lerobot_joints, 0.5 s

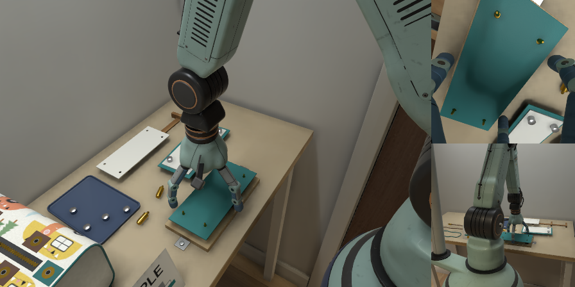R joints -7 25 130 -3 18 0, 345 48 33, -1 0 -100, 99 17 -1, 133, tips 0 -78 146, 63 37 147, -63 36 147. Torso joints 279. Base. Camera 12 346 540, 54 -54 -65, -72 -69 -3
{"j1.pos": -7.3, "j2.pos": 24.6, "j3.pos": 129.9, "j4.pos": -2.6, "j5.pos": 18.3, "j6.pos": 0.1, "grip.pos": 94, "thumb_x.pos": 0.0, "thumb_y.pos": -78.4, "thumb_z.pos": 146.0, "index_x.pos": 62.8, "index_y.pos": 37.1, "index_z.pos": 147.0, "middle_x.pos": -63.2, "middle_y.pos": 36.5, "middle_z.pos": 147.0, "t1.pos": 278.9, "forward.pos": 0.0, "left.pos": 0.0, "turn_left.pos": 0.0}

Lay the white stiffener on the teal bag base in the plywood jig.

{"j1.pos": -7.4, "j2.pos": 21.9, "j3.pos": 129.5, "j4.pos": -2.3, "j5.pos": 21.4, "j6.pos": -0.2, "grip.pos": 86, "thumb_x.pos": 0.0, "thumb_y.pos": -69.4, "thumb_z.pos": 146.7, "index_x.pos": 59.7, "index_y.pos": 34.1, "index_z.pos": 146.6, "middle_x.pos": -59.9, "middle_y.pos": 33.9, "middle_z.pos": 146.6, "t1.pos": 279.0, "forward.pos": 0.0, "left.pos": 0.0, "turn_left.pos": 0.0}
